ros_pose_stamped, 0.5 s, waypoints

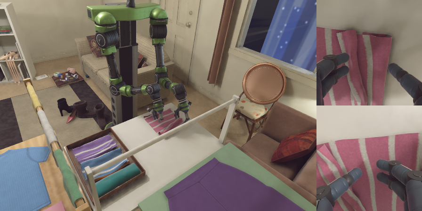R 524 -58 60, -2 2 -100, -100 6 2, 23, tips 0 -20 146, 12 20 147, -12 19 147. L 615 93 52, 0 -2 -100, 100 2 0, 62, tips 0 39 146, 12 -40 147, -12 -40 147. Base. Camera 1385 -756 1004, -63 51 -59, 60 80 5
right_pose: {position: {x: 0.5238, y: -0.0585, z: 0.0604}, orientation: {x: 0.685, y: -0.728, z: -0.014, w: 0.000}}
right_gripper: {position: 0.0225}
right_thumb: {thumb_x: 0.0000, thumb_y: -0.0204, thumb_z: 0.1456}
right_index: {index_x: 0.0115, index_y: 0.0198, index_z: 0.1469}
right_middle: {middle_x: -0.0115, middle_y: 0.0187, middle_z: 0.1470}
left_pose: {position: {x: 0.6155, y: 0.0928, z: 0.0521}, orientation: {x: 0.700, y: 0.714, z: -0.007, w: 0.004}}
left_gripper: {position: 0.0623}
left_thumb: {thumb_x: 0.0000, thumb_y: 0.0395, thumb_z: 0.1458}
left_index: {index_x: 0.0115, index_y: -0.0397, index_z: 0.1468}
left_middle: {middle_x: -0.0115, middle_y: -0.0402, middle_z: 0.1467}
base: {forward: 0.0000, left: 0.0000, turn_left: 0.000}

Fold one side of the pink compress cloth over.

right_pose: {position: {x: 0.5952, y: -0.0567, z: 0.0552}, orientation: {x: 0.694, y: -0.720, z: -0.027, w: -0.002}}
right_gripper: {position: 0.0190}
right_thumb: {thumb_x: 0.0000, thumb_y: -0.0183, thumb_z: 0.1456}
right_index: {index_x: 0.0115, index_y: 0.0174, index_z: 0.1469}
right_middle: {middle_x: -0.0115, middle_y: 0.0180, middle_z: 0.1470}
left_pose: {position: {x: 0.6178, y: 0.0891, z: 0.0495}, orientation: {x: 0.698, y: 0.716, z: -0.021, w: 0.004}}
left_gripper: {position: 0.0485}
left_thumb: {thumb_x: 0.0000, thumb_y: 0.0313, thumb_z: 0.1448}
left_index: {index_x: 0.0115, index_y: -0.0319, index_z: 0.1463}
left_middle: {middle_x: -0.0115, middle_y: -0.0323, middle_z: 0.1462}
base: {forward: 0.0000, left: -0.0001, turn_left: 0.000}
